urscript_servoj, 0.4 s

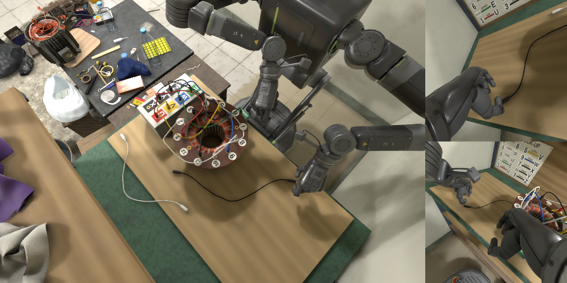R joints 105 6 -96 124 55 -71 116, 302 152 155, -11 32 -94, 94 34 0, 14, tips 18 26 107, 17 68 108, 6 43 74, -10 40 66, -22 39 60. L joints 52 90 -64 134 42 -66 88, 386 370 63, 7 -11 -99, -88 -47 -1, 15, tips 17 -26 107, 17 -68 108, 6 -44 74, -10 -40 66, -21 -39 59. Torso joints 262. Base. Camera 687 294 832, -23 -29 -93, -74 67 -2
servoj([1.8411, 0.0975, -1.6730, 2.1703, 0.9582, -1.2407, 2.0187]) # right
rq_move(217) # right
set_thumb([0.018, 0.026, 0.107]) # right
set_index([0.017, 0.068, 0.108]) # right
set_middle([0.006, 0.043, 0.074]) # right
set_ring([-0.010, 0.040, 0.066]) # right
set_little([-0.022, 0.039, 0.060]) # right
servoj([0.9161, 1.5626, -1.1117, 2.3372, 0.7291, -1.1465, 1.5300]) # left
rq_move(216) # left
set_thumb([0.017, -0.026, 0.107]) # left
set_index([0.017, -0.068, 0.108]) # left
set_middle([0.006, -0.044, 0.074]) # left
set_ring([-0.010, -0.040, 0.066]) # left
set_little([-0.021, -0.039, 0.059]) # left
set_torso([0.262])
set_base([0.000, 0.000, 0.0000])

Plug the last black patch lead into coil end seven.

rq_move(216) # right
set_thumb([0.017, 0.026, 0.106]) # right
set_middle([0.006, 0.044, 0.074]) # right
set_ring([-0.010, 0.041, 0.066]) # right
set_little([-0.021, 0.039, 0.059]) # right
servoj([0.9247, 1.5805, -1.0826, 2.1859, 0.9265, -0.8917, 1.0596]) # left
set_middle([0.006, -0.044, 0.073]) # left
set_little([-0.021, -0.039, 0.058]) # left
set_base([0.000, 0.000, -0.0002])
